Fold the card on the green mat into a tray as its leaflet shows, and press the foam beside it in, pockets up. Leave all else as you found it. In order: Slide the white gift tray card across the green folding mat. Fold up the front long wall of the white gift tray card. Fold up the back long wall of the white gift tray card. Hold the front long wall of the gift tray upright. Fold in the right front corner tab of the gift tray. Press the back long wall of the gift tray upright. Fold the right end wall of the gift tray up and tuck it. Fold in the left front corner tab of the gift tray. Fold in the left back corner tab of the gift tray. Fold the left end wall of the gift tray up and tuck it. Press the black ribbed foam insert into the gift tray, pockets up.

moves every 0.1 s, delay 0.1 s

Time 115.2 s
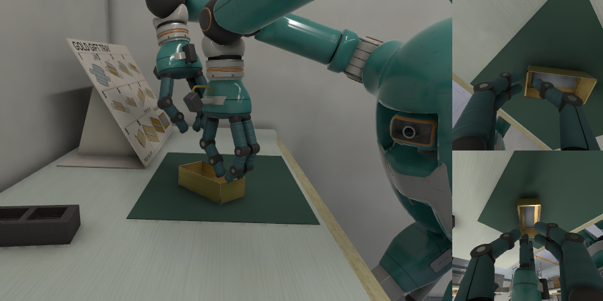C515 R486528411523594475572500569021t500481645i512519647m488518647e513474487 L501542389505600495429507570022t500520645i512481647m488481646e545469337

L462475478500485503500t500520500i500479500m500480500
L462483478500473506500
L466490480499462508500e500495506
L471494482500457508500e501494505
L474497484502456509500
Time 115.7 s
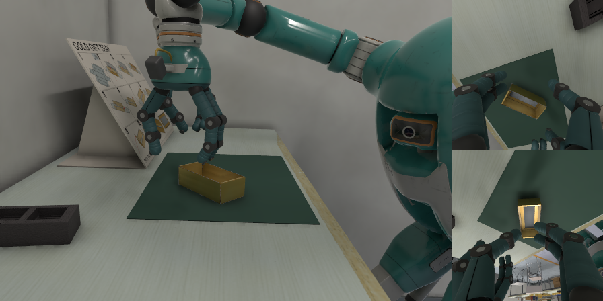C515 R485528411523594475572500569021t500481645i512519647m488518647e513474487 L482532377498600496404499529068t500543646i512458647m488458646e545467338

L476499486503456509500
L478500486504456508500
L479501487505456508500
L480502487506456509500
L480503488507456509500
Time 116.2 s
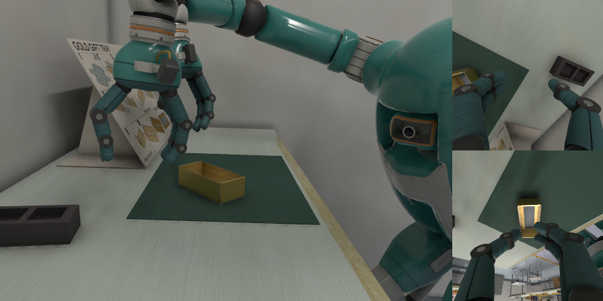C515 R486528411523594475572500569021t500481645i512519647m488518647e513474487 L470532369485599497416486447069t500543646i512457647m488457646e545467339

L480504488508457508500
L481505489509457508500e499500503
L481506488510458508500e499500503
L482506489511461507500
L484508489511465506500
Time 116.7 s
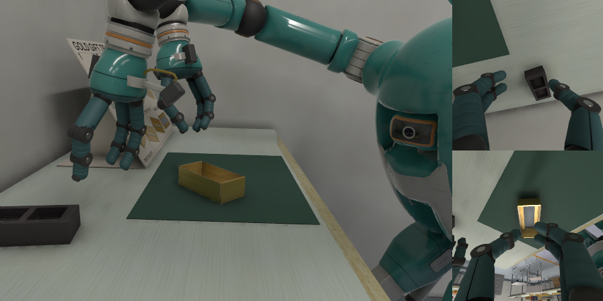C515 R486528411523594475572500569021t500481645i512519647m488518647e513474487 L459534362473596496482491402069t500543646i512457647m488457646e544467340

L485509491510470506500
L487510492508475505500
L490513494505484503500
L493514496503492502500
L496509498
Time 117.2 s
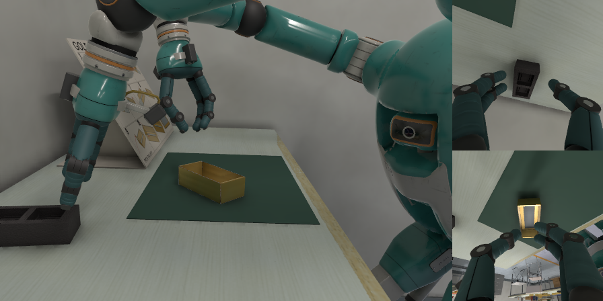C515 R486528411523594475572500569021t500481645i512519647m488518647e513474487 L452540358466594497527506404069t500543646i512457647m488457646e543471340

hold
L500500500
hold
L499500500
L494502503
L490504505
L493510504
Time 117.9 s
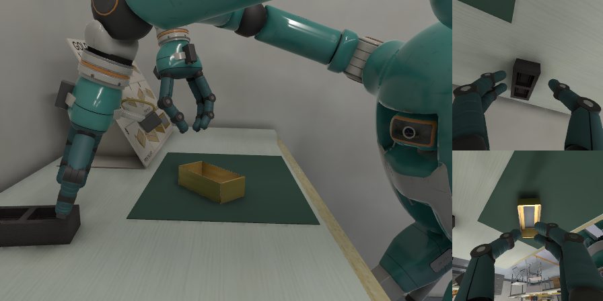C515 R486528411523594475572500569021t500481645i512519647m488518647e513474487 L450542358466594497529507404069t500543646i512457647m488457646e541474341

L498515501
L500516500
L500515500
L500512499
L500508498
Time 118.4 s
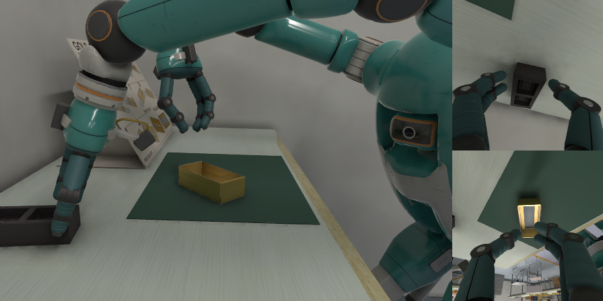C515 R486528411523594475572500569021t500481645i512519647m488518647e513474487 L448549359466594497528507404069t500543646i512457647m488457646e539479343

L500504498
hold
hold
hold
Lt500482500i500513500m500493500
hold
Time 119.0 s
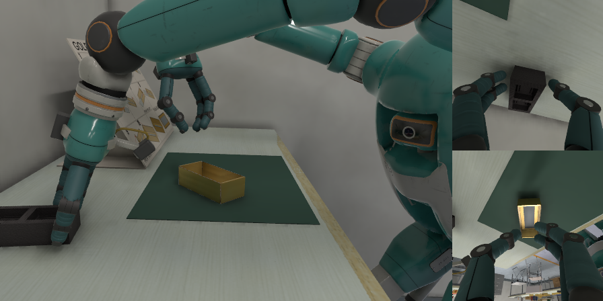C515 R486528411523594475572500569021t500481645i512519647m488518647e513474487 L448551358466594497528507404069t500543646i512458647m488457646e539480343

Li500513500
Li500511499
hold
hold
hold
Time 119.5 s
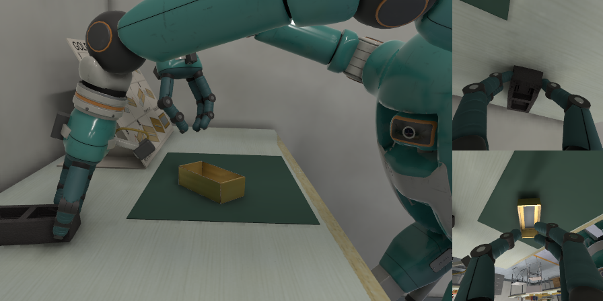C515 R486528411523594475572500569021t500481645i512519647m488518647e513474487 L448551358466594497528507404050t500528646i512471647m488451646e539480343

Li500504500
Li500504500
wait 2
R501499500 L501495501
R501498501 L502490501
R502498502 L504484502
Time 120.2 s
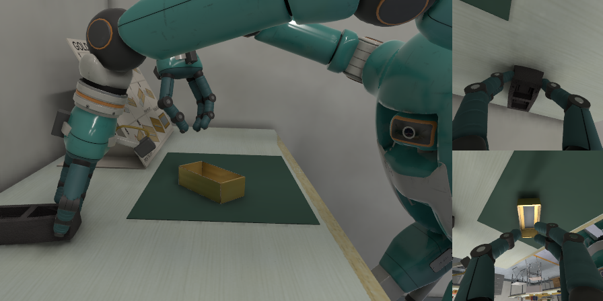C515 R486528411523594475572500569021t500481645i512519647m488518647e513474487 L448549358466594497528507404049t500528646i512472647m488451646e539479343

R502498501 L508480504
R501498501 L516477508
R501499501 L523478511500502499500
R501499501 L529481514500506499500
R501499500500501500500 L533484517500510498500
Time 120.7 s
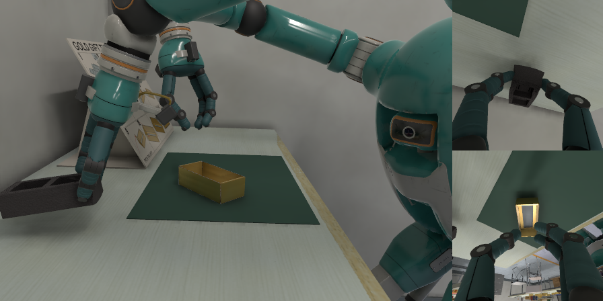C515 R486527412523594475572500569021t500481645i512519647m488518647e514474488 L457539363466594498526507404049t500528646i512472647m488451646e544469339

R501499500 L536487518500514497500e517477487
L537490519499518497500
L537493519500521497500
L537495519500523497500
L537496520501524498500
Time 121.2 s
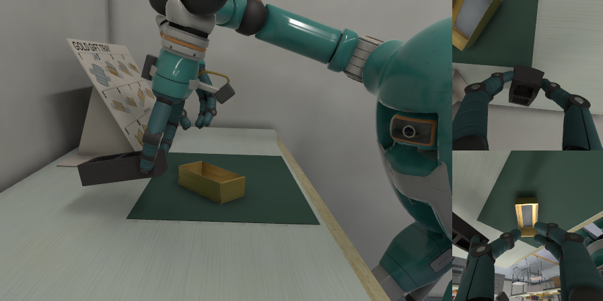C515 R487527412523594475573500568021t500481645i512519647m488518647e514473488 L476533374471595507495506400049t500528646i512472647m488451646e553458331

L536498520501524498500
L533499520501523499500
L530500519502521499500
L526501517502517499500
L522501515501514500500
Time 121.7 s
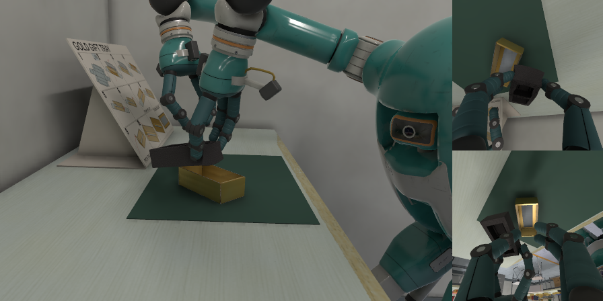C515 R487527412523594475573500568021t500481645i512519647m488518647e514473488 L494532385478595520454508411049t500528646i512472647m488451646e559457324

L518502514501510500500
L514502513501506500500
L509502511
L504501510
L501500506
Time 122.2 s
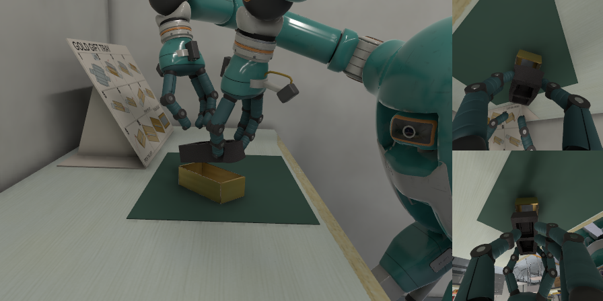C515 R487527412523594475573500568021t500481645i512519647m488518647e514473488 L502533393480595524443508418049t500528646i512472647m488451646e560457323

hold
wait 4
R501500500
hold
hold
hold
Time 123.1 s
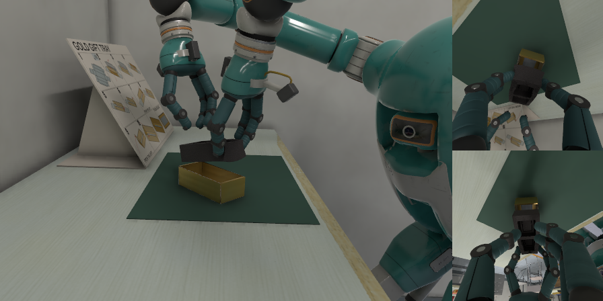C515 R487527412523594475573500568021t500481645i512519647m488518647e514473489 L502533394480595524443508418049t500528646i512472647m488451646e559456324

R500504500501506499500 L499502500500501500500
R500508499502512497500 L499503500501502500500
R500510499503514496500 L499503500
R501509498503513497500 L499503499500501499500
R501507498502511498500 L500503499500501499500
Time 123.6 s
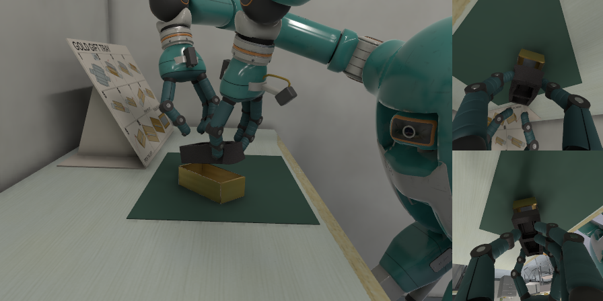C515 R487530411523594475583495555021t500481645i512519647m488518647e514474489 L502534394481595525442509419049t500528646i512472647m488451646e559457324

R500505499501509498500 L500502500500501500500
R500503500e501497500 L500501500500501500500
hold
R500500500500500500500
hold
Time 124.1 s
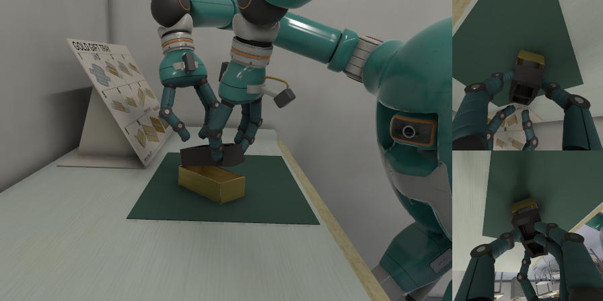C515 R487532411522594474588492546021t500481645i512519647m488518647e514473489 L502535393482595525440510420049t500528646i512472647m488451646e558458324

R500501500
R500504500 L500500499
R500507500
R500508500
R500508500
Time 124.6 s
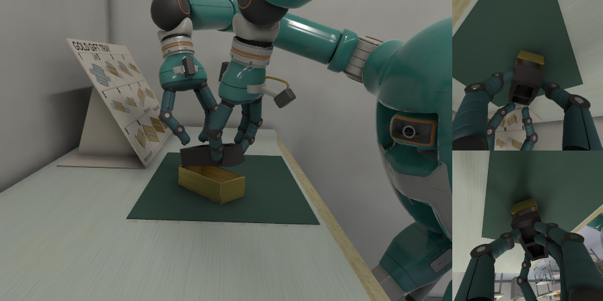C515 R487534411522594474588492546021t500481645i512519647m488518647e513474489 L502535393482595525440510420049t500528646i512472647m488451646e558458324

R500507500 L500501500
R500506500 L500502500e501497502
R500507499 L500503500
R500508500 L500503500
R501510500 L500505500
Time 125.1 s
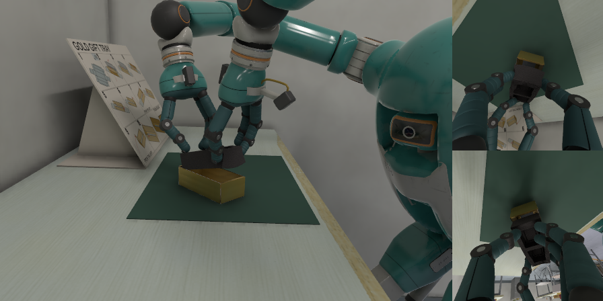C515 R487538411522594474588492546021t500481645i512519647m488518647e513477489 L502536393482595525440510420049t500528646i512472647m488451646e558458324

R501511500t500499500 L500506500
R500510500 L500505500
R500509499 L500505500
R501508499 L500505500
R501506499e500500499 L500505500
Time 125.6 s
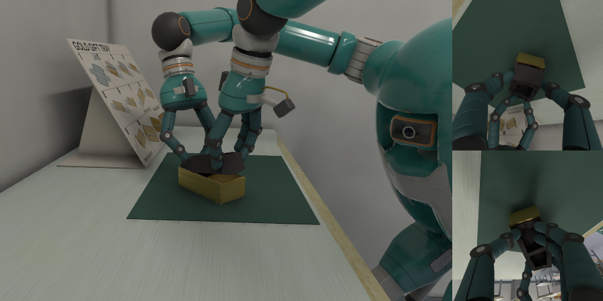C515 R487543411522594474588492546021t500480645i512519647m488518647e512479489 L502539393482595525440510420049t500528646i512472647m488451646e558459324

R500504500e500498498
R500503500 L500502500
hold
hold
hold
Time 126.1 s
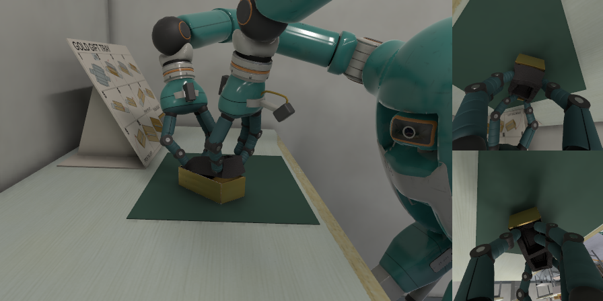C515 R487545411522594474588492546021t500480645i512518647m488518647e512479489 L502540393482595525440510420049t500528646i512472647m488451646e557459324

hold
Lt500516500i500488500
hold
Li500488499
Lt500506499i500492499
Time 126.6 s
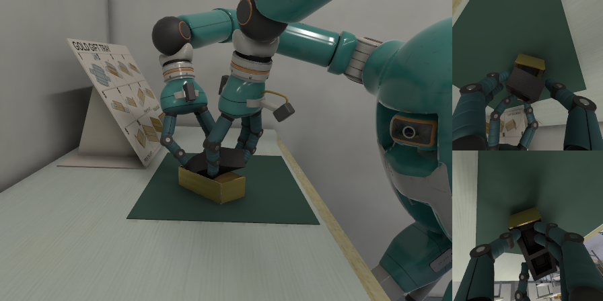C515 R487545411522594474588492546021t500480645i512518647m488518647e512479489 L502540393482595525440510420066t500540646i512463647m488451646e557459324

hold
Ri500501500
hold
hold
hold
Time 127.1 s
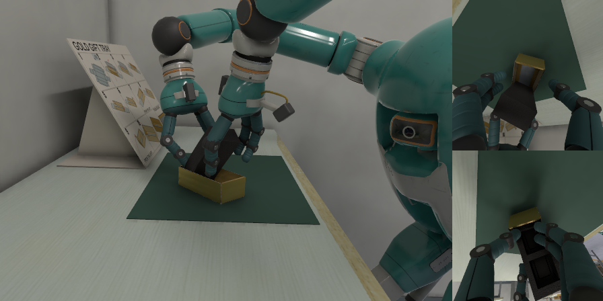C515 R487545411522594474588492546021t500480645i512518646m488518647e512479489 L502540393482595525440510420072t500544645i512458646m488451646e557459324

R499497500500500498500 L502498497499498499500
R498494501500499497500 L505495495498497498500
R495493505499499497500 L507494493498496498500
R493494509498499497500 L508493492497495498500
R491498511497500497500 L507493493497495498500
